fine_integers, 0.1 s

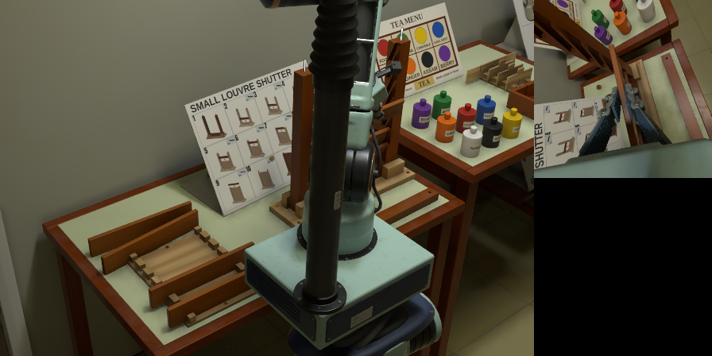R 380 -435 261, 28 -57 -77, -94 -1 -33, 10. Base. Camera -800 798 1169, 67 -51 -55, -60 -80 1
38010,-43493,26072,18763,-20646,9661,1026,0,0,0

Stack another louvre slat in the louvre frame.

38808,-44095,26372,18952,-20484,9941,45,-8,-23,-1
